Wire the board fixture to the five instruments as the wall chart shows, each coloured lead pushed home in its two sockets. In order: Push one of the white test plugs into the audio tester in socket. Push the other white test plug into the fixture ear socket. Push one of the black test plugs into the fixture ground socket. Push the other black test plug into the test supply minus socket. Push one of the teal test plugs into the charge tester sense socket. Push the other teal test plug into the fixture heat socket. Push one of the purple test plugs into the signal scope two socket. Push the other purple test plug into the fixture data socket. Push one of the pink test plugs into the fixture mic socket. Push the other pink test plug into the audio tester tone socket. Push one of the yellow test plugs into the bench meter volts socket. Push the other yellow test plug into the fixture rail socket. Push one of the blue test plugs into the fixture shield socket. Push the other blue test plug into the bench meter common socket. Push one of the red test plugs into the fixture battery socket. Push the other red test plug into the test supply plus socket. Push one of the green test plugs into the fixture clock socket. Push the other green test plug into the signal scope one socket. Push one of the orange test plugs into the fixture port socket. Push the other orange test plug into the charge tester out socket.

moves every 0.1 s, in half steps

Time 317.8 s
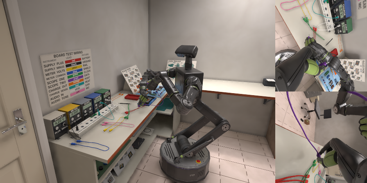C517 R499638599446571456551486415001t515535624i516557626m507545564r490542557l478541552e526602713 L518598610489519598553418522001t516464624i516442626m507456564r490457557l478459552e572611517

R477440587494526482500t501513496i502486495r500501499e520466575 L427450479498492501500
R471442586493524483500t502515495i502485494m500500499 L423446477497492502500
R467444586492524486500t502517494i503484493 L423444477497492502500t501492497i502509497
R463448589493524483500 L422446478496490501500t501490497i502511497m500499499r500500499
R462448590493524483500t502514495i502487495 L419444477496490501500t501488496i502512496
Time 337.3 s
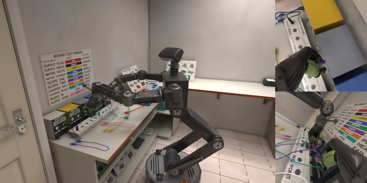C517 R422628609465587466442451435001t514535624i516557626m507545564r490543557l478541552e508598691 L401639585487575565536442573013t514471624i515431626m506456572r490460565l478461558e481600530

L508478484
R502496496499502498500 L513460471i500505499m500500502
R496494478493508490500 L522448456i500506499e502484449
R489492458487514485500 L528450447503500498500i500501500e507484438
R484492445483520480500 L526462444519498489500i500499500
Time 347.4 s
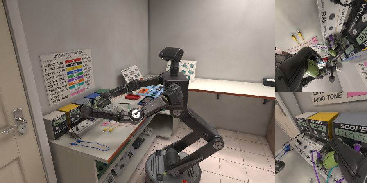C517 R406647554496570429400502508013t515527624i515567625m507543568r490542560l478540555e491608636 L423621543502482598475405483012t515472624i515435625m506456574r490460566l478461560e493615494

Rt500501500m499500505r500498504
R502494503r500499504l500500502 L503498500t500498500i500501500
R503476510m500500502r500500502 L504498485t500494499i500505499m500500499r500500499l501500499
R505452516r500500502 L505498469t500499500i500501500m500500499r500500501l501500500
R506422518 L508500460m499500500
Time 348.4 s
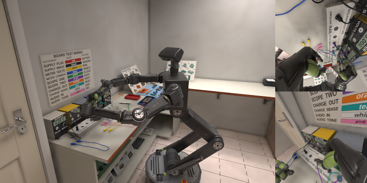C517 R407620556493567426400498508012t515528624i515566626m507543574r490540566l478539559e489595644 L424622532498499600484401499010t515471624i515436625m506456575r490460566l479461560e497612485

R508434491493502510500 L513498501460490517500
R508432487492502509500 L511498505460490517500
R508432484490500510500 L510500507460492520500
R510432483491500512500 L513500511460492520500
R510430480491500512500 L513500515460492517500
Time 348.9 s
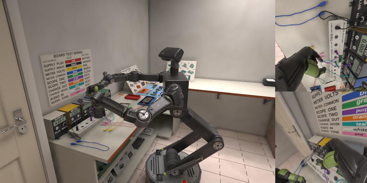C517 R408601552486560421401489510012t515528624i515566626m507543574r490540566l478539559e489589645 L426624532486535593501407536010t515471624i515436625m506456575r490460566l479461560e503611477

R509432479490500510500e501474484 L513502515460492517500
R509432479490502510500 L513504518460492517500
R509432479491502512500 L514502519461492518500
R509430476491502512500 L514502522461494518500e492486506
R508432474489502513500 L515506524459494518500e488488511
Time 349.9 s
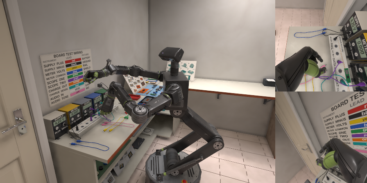C517 R411569539474543413405472515012t515528624i515566626m507543574r490540566l478539559e491575636 L431628540458575551518452586010t515471624i515436625m506456575r490460566l479461560e499606480

L502498503
hold
hold
R504498502
hold
B498497503
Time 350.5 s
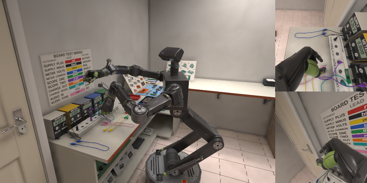C517 R411568539474542413405472515012t515528624i515566626m507543574r490540566l478539559e491575636 L431629540458576550518453587010t515471624i515436625m506456575r490460566l479461560e499606481

B493487512
B487473524
B482460534
B479452540
B477450542
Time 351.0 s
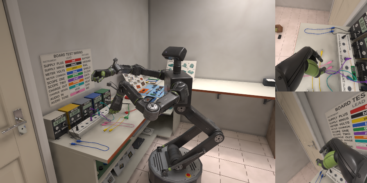C517 R427567540484542411404471504012t515528624i515566626m507543574r490540566l478539559e495575645 L447628543452576544508454588010t515471624i515436625m506456575r490460566l479461560e517605490

B479453540
B482461534
B487473524
B494487512
hold
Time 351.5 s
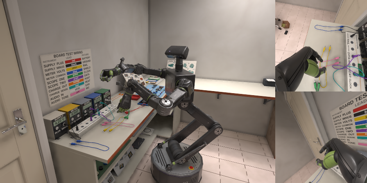C517 R440568541492542409404471495012t515528624i515566626m507543574r490540566l478539559e498575652 L459628547448576540500454589010t515471624i515436625m506456575r490460566l479461560e538606502

hold
hold
hold
hold
hold
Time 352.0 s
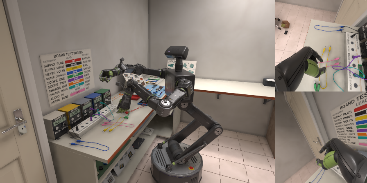C517 R440568540492542410404471495012t515528624i515566626m507543574r490540566l478539559e498575652 L459628546448576540500453588010t515471624i515436625m506456575r490460566l479461560e537606501

hold
hold
hold
L501498504492500503500
L499500506482498506500
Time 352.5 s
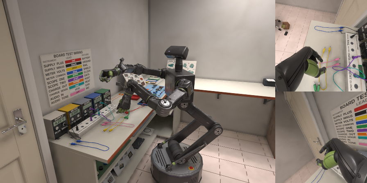C517 R440568540492542410404472495012t515528624i515566626m507543574r490540566l478539559e498575652 L459629546447577537500457590010t515471624i515436625m506456575r490460566l479461560e537606502

L495504506470496510500
L492510506464496512500
L490520507461498514500
L492532506461496514500
L495550506462496513500
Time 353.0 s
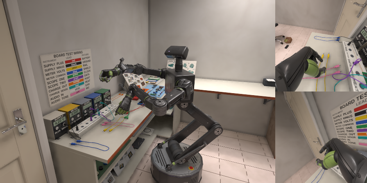C517 R440568540492542410404472495012t515528624i515566626m507543574r490540566l478539559e498575652 L456635546437577508501490600010t515471624i515436625m506456575r490460566l479461560e532607507

L496562508467498512500e485526523
L496554505482498509500e492522516
L500538503e501516504
L503520500498500501500
hold
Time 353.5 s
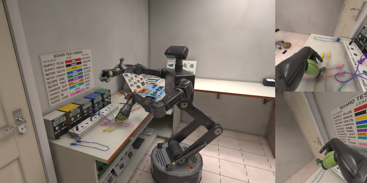C517 R440568540492542410404472495012t515528624i515566626m507543574r490540566l478539559e498575652 L455646546433574499500502600010t515471624i515436625m506456575r490460566l479461560e530612510

hold
hold
hold
L498510501
L492524503
L475530506
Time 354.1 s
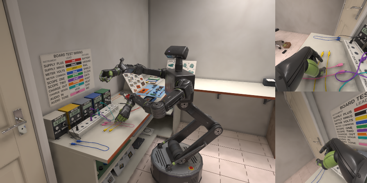C517 R440568540492542410404472495012t515528624i515566626m507543574r490540566l478539559e498575652 L453650546433574499500502600010t515471624i515436625m506456575r490460566l479461560e530614511

L455526506
L445516506502502499500
L439504505e474496532
L436496504e472488533
L439496505
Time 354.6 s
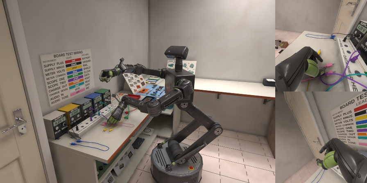C517 R440568540492542410404472495012t515528624i515566626m507543574r490540566l478539559e498575652 L437653547433575499501502600010t515471624i515436625m506456575r490460566l479461560e524614519

L455496503
L473494500
L488494501
hold
hold
hold
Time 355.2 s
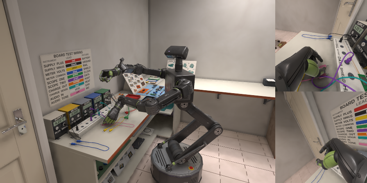C517 R440568540492542410404472495012t515528624i515566626m507543574r490540566l478539559e498575652 L431653548433575499501502600010t515471624i515436625m506456575r490460566l479461560e521614523

hold
L500498503
L500502503
L500504503
L500506503
L500506503
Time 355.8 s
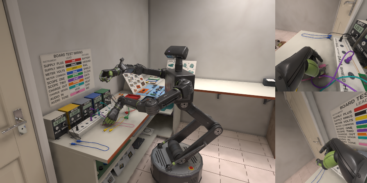C517 R440568540492542410404472495012t515528624i515566626m507543574r490540566l478539559e498575652 L431655548433575499501502600010t515471624i515436625m506456575r490460566l479461560e521614524

L501506502
L504506502
L504508502
L501508502
L501506502
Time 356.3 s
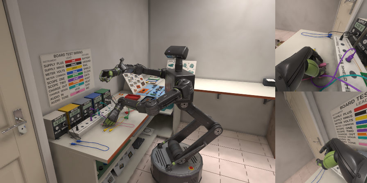C517 R440568540492542410404472495012t515528624i515566626m507543574r490540566l478539559e498575652 L431657548433574500501502600010t516471624i515436625m506456575r490460566l479461560e521616524

L501506502
L501498502t498501500
Li499499500
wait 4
Lt498501500
hold
hold
Lt499496500i501504500
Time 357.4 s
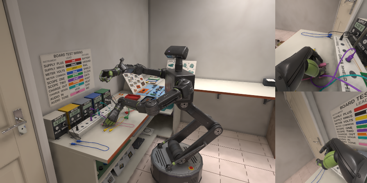C517 R440568540492542410404472495012t515528624i515566626m507543574r490540566l478539559e498575652 L431657548433574500501502600010t516471624i515436625m506456575r490460566l479461560e521616524

hold
L501498502i500505500
Lt499496500i500504500
Lt499496500i500504500
Lt499496500i501505500
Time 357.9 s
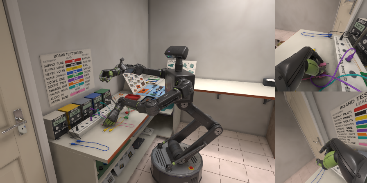C517 R440568540492542410404472495012t515528624i515566626m507543574r490540566l478539559e498575652 L431657548433575500501502600004t516467624i516441625m506456575r490460566l479461560e521616524

Lt499499500i500501500
Lt499493498i501506498m500500499r500500499l500500499
Lt500487495i502512495m500500497r500500497l500500497
Lt501483494i503516494
Lt500489496i502510496m500500497r500500497
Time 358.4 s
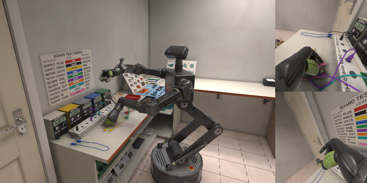C517 R440568540492542410404472495012t515528624i515566626m507543574r490540566l478539559e498575652 L431657548433575500501502600001t516465624i516443625m506456573r490460565l479461558e521616524

Lt500494498i501506498m500500497r500500497l501499497
Lt499494498m500500497
Lm500500497r500500497
Lm500500497r500500497l500500498
hold
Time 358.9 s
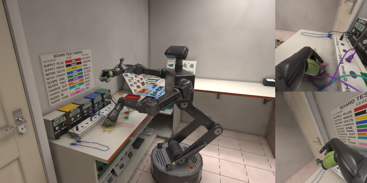C517 R440568540492542410404472495012t515528624i515566626m507543574r490540566l478539559e498575652 L431657548433575499501502600001t516465624i516443625m507456567r490460559l479460554e521616524

Lm500500497r500499498l500499498
R502498503502504499500t500502500i500496499 L514492502
R504498505508510497500t500506499i501491498m500500499r500500498l501500499e508484497 L534486502
R510506510514518495500t500501500i500497499m500501500r499500500l501500500 L556476506t501494499m500499498r499499499
R514516522518526491500i500502500m500500501r500500501 L579468514t501493498
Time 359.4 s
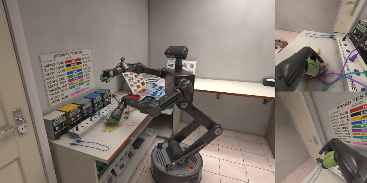C517 R440569541486547413403474501005t515531624i516560624m507543573r490540565l479539559e499572652 L438654548433575500501502600002t515466624i516443625m507456565r490459558l479459552e524616520

R515530541522532489500i499505501r500500501l500500501e506474508 L591464525503504500500t502491497i501509497l500499499e526494461
R517542557523534488500e503474518 L592464534507512500500t501489496i501510496m500500499r500499499e528492460
R518554566521532487500e499484523 L584466540513518498500t502488496i502512495e530494460
R519564570521530487500e497492527 L574470543518524497500t501487496i502513495r500499499e532494462
R519566573519528489500e496498528 L565474544519528496500t502485495i503515494r500499499
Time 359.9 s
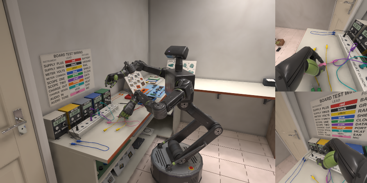C517 R444585558467566433406483529010t515529624i515565625m507543575r490540566l479539560e499567657 L463645558435574518517490598001t516465624i516443625m507455563r490458557l478458551e532614509

R520566575517526490500e494502529 L556476546520530497500
R520566575516524488500e494506529 L550478548520530497500
R518566576513522488500e493510528 L544480547520528497500
R518568576513522488500e494512529 L541482546520528497500t502487496i501513495
R518568576512522486500e493516528 L539484546520530497500t502489497i501511496
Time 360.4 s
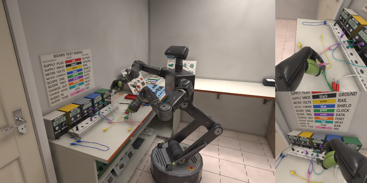C517 R449604579461577450413487547010t515529624i515565625m507543575r490540566l479539560e498568666 L476640572447569548542472586001t516465624i516443625m507455563r490457556l478458551e539613502

R516558563511518487500e494514522 L531486539518526497500t501494498i500506498m500500499
R512540543508512491500e497508512 L520488527512518499500t501492498i501508498
R506522525505508494500 L512492516507510500500t501494498i500506498
R503508510 Li501506498m500500501
R502500503 L502498503502502499500
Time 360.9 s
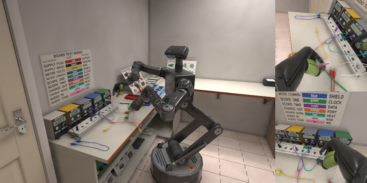C517 R451612587462582457417490554010t515529624i515565625m507543575r490540566l479539560e497570670 L480638577454565560551464578002t516465624i516443625m507455563r490457556l478458551e543613499

hold
hold
hold
B500501499
B499504496
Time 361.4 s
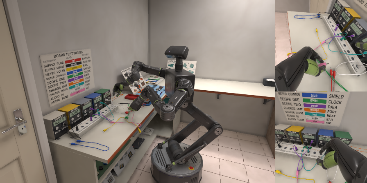C517 R451612588462582457417490554010t515529624i515565625m507543575r490540566l479539560e497571670 L480638577455565560551464578002t516465624i516442625m507455563r490457556l478458551e543613499

B499509493
B499515489
B498520485
B497524481
B497528477
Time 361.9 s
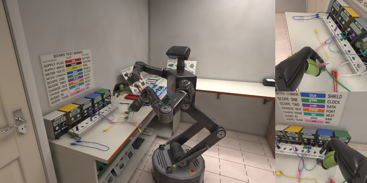C517 R451612586460582459419490558010t515529624i515565625m507543575r490540566l479539560e502571666 L480638574457566562555464575002t516465624i516442625m507455563r490457556l478458551e539613493

B497533473
B496538470
B496542467
B496545464
B496548462
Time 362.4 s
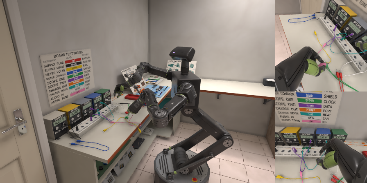C517 R453612581455582464428490568010t515529624i515565625m507543575r490540566l479539560e512571655 L480638565466565568564464567002t516465624i516442625m507455563r490457556l478458551e529613479

B495552459
B495555456
B495558454
B495560452
B495562450
